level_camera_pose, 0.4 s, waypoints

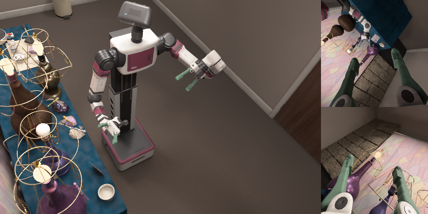R -132 1173 726, -12 -64 -76, -68 -51 53, 100. L 251 1016 984, -67 63 -40, 71 69 -10, 83. Camera 1460, 10 78 62, 99 -12 0
R467793431488436424432449553100 L563754496433563460571569490083

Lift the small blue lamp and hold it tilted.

R450809430449450430432473568100 L556753486431563463570570489083
